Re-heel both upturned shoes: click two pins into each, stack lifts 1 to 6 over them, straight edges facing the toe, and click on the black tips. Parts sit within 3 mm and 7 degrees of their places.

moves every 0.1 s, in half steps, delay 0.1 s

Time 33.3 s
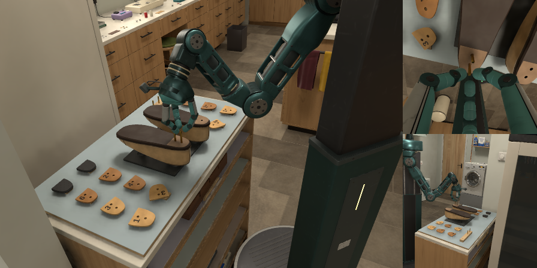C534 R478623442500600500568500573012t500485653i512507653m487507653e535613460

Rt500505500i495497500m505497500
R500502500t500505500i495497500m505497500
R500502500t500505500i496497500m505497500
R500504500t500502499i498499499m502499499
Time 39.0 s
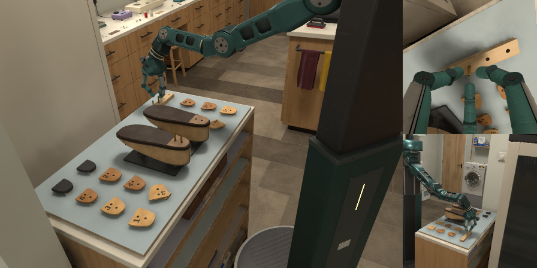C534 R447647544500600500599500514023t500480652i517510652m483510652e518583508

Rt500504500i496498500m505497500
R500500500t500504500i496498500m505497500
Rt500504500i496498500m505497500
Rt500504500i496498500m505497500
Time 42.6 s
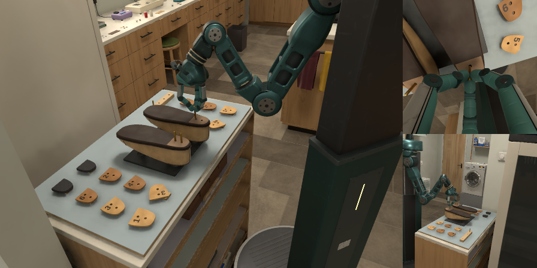C534 R488625474500600500597500523001t500490652i508505652m494504652e546619471

R502504498i493494496m506495496
R504506499i493494495m506495496
R504508499i493494495m506495496
R500508500i493494495m506495496
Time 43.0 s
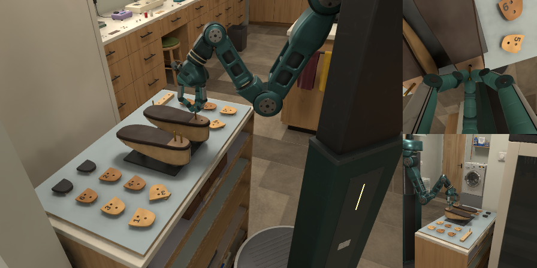C534 R489626474500600500597500523001t500490652i508505652m494504652e547619470

R500510500t500506497i494494496m506495496
R500510500i494494496m506495496
Ri494494496m506495496
Ri494494496m506495496
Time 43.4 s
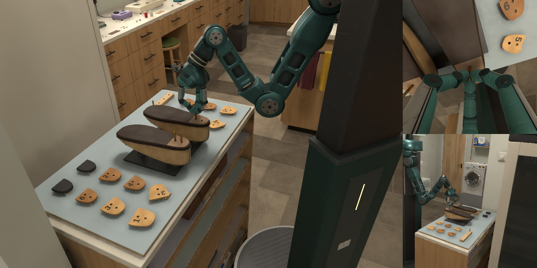C534 R489627474500600500597500523001t500490652i508505652m494504652e548620470

Ri494494496m506495496
Ri494494496m506495496
Rt500504498i495495497m505496497
Rt500501499i498498499m502499499
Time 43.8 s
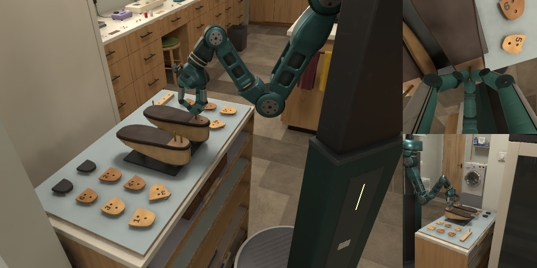C534 R489627474500600500597500523001t500490652i508505652m494504652e548620470

R500502500t500499500i501500500m499500500
Rt500499500i501501500m499501500
Rt500498500i502501500m498501500
R500500500t500498500i502501500m498501500
R500496500t500497500i502501500m498501500
R500490502t500499500i502501500m496502500
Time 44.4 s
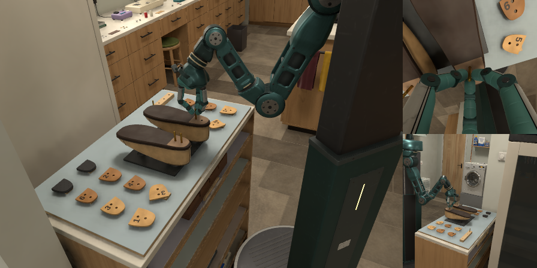C534 R489628474500600500597500523007t500487652i511506652m491505652e548620470

R499486504t500499500m496502500
R497480504
R498478502i501501500
hold
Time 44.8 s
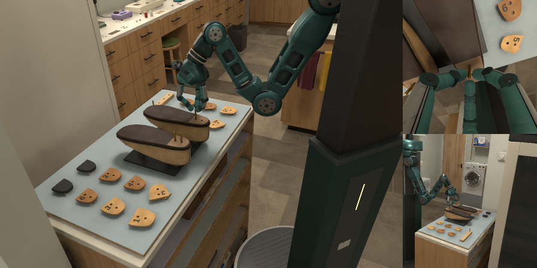C534 R489624475500600500597500523012t500486652i512507652m488507652e546619471

R500494500
hold
hold
R500502500t500501500i499499500m502499500
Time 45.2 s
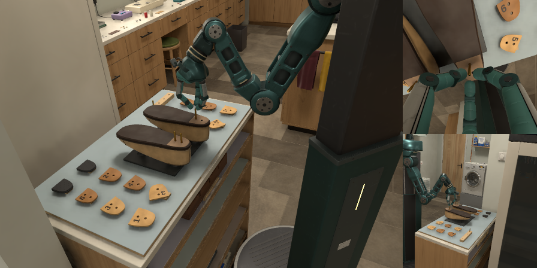C534 R489623475500600500597500523012t500486652i513507652m487507652e544618471

R500504500t500504500i497498500m504498500
hold
R500502500t500504501i496498501m504498500
R500502500t500504501i496498500m504498500
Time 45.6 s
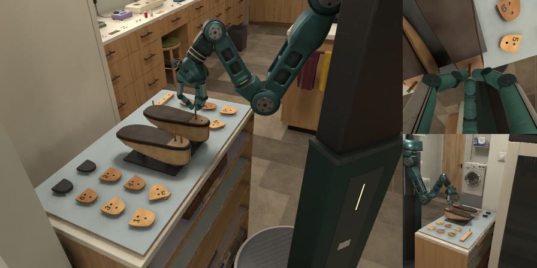C534 R489623475500600500597500523006t500489652i510506652m490506652e545618471

Rt500504500i496498500m504498500
R500506500t500505500i495497500m504497500
R500510500t500505498i494497497m506497497
R500514500t500506497i492495495m508495495
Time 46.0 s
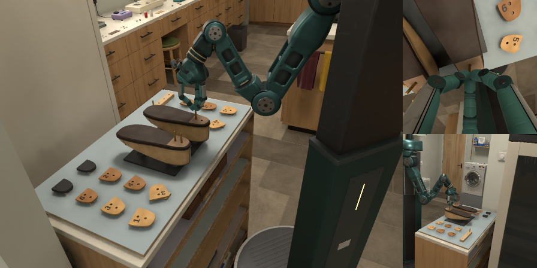C534 R488624475500600500597500523000t500493653i507504653m494504653e545619471

R500516500
R500520502i494497496
R500522502
R500524502m506496497
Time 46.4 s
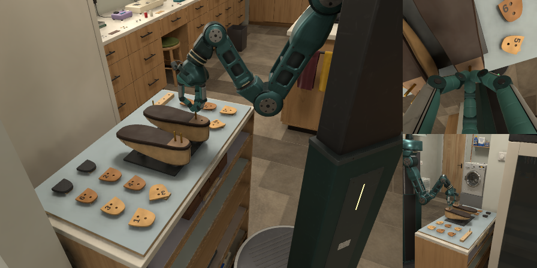C534 R488626475499600500597501523000t500494652i506504652m494503652e547619471

R502522500
R502522500
hold
hold
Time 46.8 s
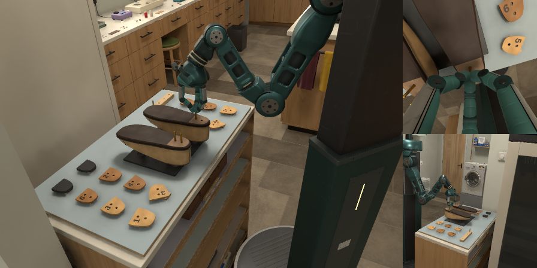C534 R488626474498600500597502523000t500494652i506504652m494503652e548620470

R500504502t500502499i497498498m503498498
R502490502t500499500i499500500m501500500
R500498502i501501500m499500500
R500512500t500498500i503501500m498501500
